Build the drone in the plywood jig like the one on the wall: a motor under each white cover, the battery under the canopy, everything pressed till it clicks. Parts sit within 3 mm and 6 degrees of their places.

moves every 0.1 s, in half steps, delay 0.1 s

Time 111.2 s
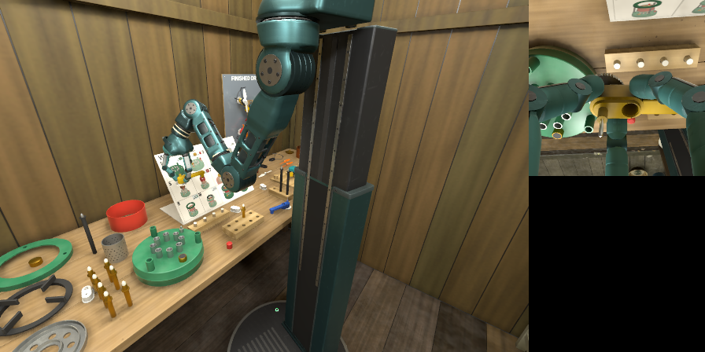C523 R430588448501600500596499528026t500479652i518510652m481511652e485574422

Ri489497496 B461500500
Ri489497496 B451500500
Ri489497496 B444500500
Ri489497496 B440500500
Ri489497496 B440500500
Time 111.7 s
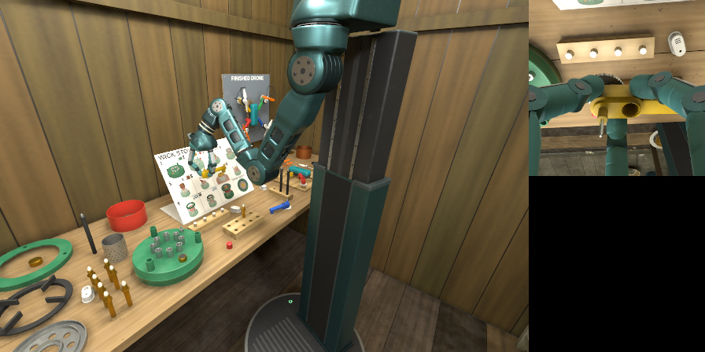C523 R454588464500600500596500528026t500479652i518510652m481511652e508574437

Ri489497496 B443500500
Ri489497496 B449500500
Ri489497496 B458500500
Ri489497495 B470500500
Ri489497495 B484500500
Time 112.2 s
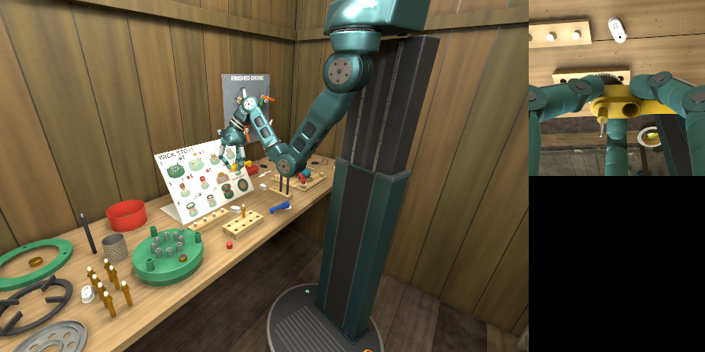C523 R476587478500600499596500528026t500479652i518510652m481511652e529574451

Ri489497496 B495500497
Ri490497496m512492494 B500500488
Ri490497496 B501500473
Ri489497496 B501500458
R505498506500502500500i489497496 B500500446
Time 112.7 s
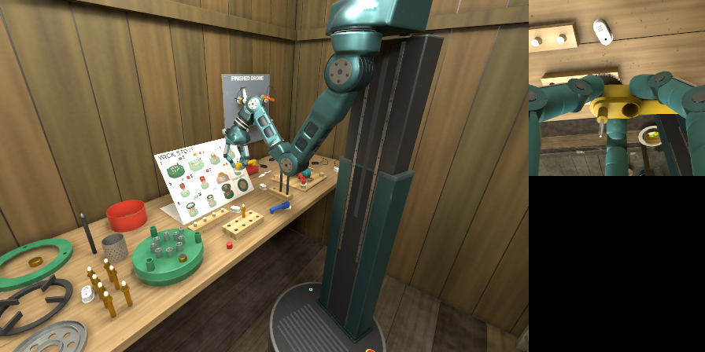C523 R479588485500600500598500521026t500479652i518510652m481511652e531574455

Ri489497496 B499500437
R501500501i489497496 B500500431
Ri489497496 B500500429
Ri489497496 B500500430
Ri489497496 B500500434
